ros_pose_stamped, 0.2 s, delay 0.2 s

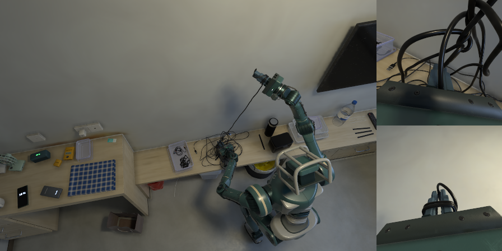R 507 46 1035, 84 50 22, -11 -25 96, 9. L 637 143 129, 95 11 -31, 12 -99 0, 7. Base. Camera -151 631 1998, 48 -15 -86, -40 -91 -7
right_pose: {position: {x: 0.5065, y: 0.0464, z: 1.0350}, orientation: {x: 0.351, y: 0.515, z: 0.708, w: 0.333}}
right_gripper: {position: 0.0087}
left_pose: {position: {x: 0.6373, y: 0.1432, z: 0.1287}, orientation: {x: -0.807, y: -0.048, z: -0.588, w: 0.034}}
left_gripper: {position: 0.0070}
base: {forward: 0.0000, left: 0.0000, turn_left: 0.000}

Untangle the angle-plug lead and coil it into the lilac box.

right_pose: {position: {x: 0.5058, y: 0.0462, z: 1.0448}, orientation: {x: 0.351, y: 0.517, z: 0.706, w: 0.333}}
right_gripper: {position: 0.0000}
left_pose: {position: {x: 0.6371, y: 0.1443, z: 0.1270}, orientation: {x: -0.808, y: -0.049, z: -0.587, w: 0.034}}
left_gripper: {position: 0.0000}
base: {forward: 0.0000, left: 0.0001, turn_left: 0.000}
